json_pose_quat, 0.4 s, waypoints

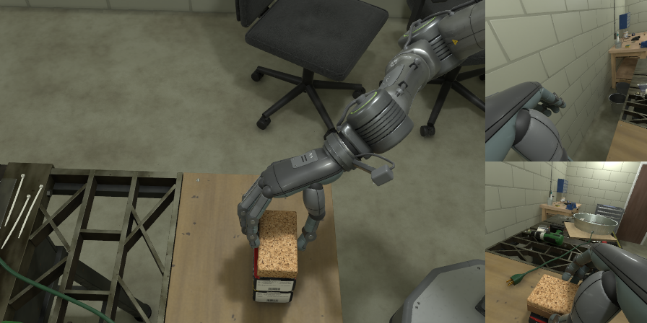R 535 -460 144, 43 23 -87, 69 -70 16, 58, tips 18 17 148, 25 93 149, 4 92 149, -15 91 145, -33 91 130. L 686 13 421, 20 -35 -91, -98 -10 -17, 114, tips 18 13 147, 25 -124 148, 5 -124 149, -15 -125 145, -33 -123 122. Camera 838 -229 870, -41 -43 -81, -73 68 1
{"right": {"position": [0.535, -0.460, 0.144], "rotation": [0.019, -0.888, -0.386, -0.250], "gripper": 0.058, "thumb": [0.018, 0.017, 0.148], "index": [0.025, 0.093, 0.149], "middle": [0.004, 0.092, 0.149], "ring": [-0.015, 0.091, 0.145], "little": [-0.033, 0.091, 0.130]}, "left": {"position": [0.686, 0.013, 0.421], "rotation": [0.064, 0.714, -0.668, 0.198], "gripper": 0.114, "thumb": [0.018, 0.013, 0.147], "index": [0.025, -0.124, 0.148], "middle": [0.005, -0.124, 0.149], "ring": [-0.015, -0.125, 0.145], "little": [-0.033, -0.123, 0.122]}}

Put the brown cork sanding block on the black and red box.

{"right": {"position": [0.535, -0.460, 0.138], "gripper": 0.043, "thumb": [0.019, 0.034, 0.146], "index": [0.025, 0.084, 0.148], "middle": [0.005, 0.087, 0.148], "ring": [-0.015, 0.089, 0.144], "little": [-0.032, 0.090, 0.130]}}
